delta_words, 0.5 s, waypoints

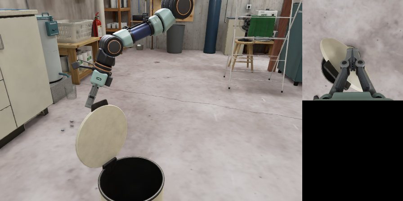R -231 344 736, -38 90 -21, -18 15 97, 0. Camera 941, 0 41 91, 100 -1 0

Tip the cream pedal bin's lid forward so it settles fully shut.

R right 14 down 11 near 11 tipaway 0
